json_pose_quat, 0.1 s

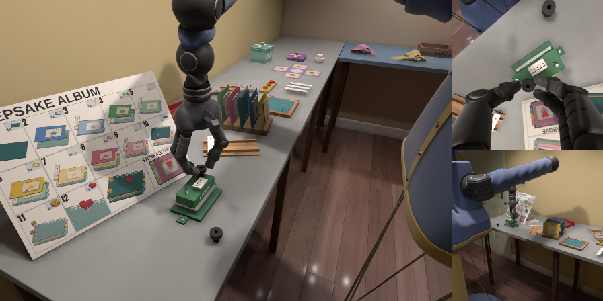R 607 46 96, 0 -1 -100, 60 80 -1, 24, tips 0 -24 177, 15 22 177, -15 23 178. Base. Camera 303 552 509, 36 -77 -54, -90 -43 1
{"arm": {"position": [0.607, 0.046, 0.096], "rotation": [0.001, -0.319, -0.948, 0.004], "gripper": 0.024, "thumb": [0.000, -0.024, 0.177], "index": [0.015, 0.022, 0.177], "middle": [-0.015, 0.023, 0.178]}, "base": [0.000, 0.000, 0.000]}

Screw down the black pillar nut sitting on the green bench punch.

{"arm": {"position": [0.607, 0.045, 0.097], "rotation": [0.001, -0.105, -0.995, 0.004], "gripper": 0.026, "thumb": [0.000, -0.025, 0.177], "index": [0.015, 0.023, 0.177]}}
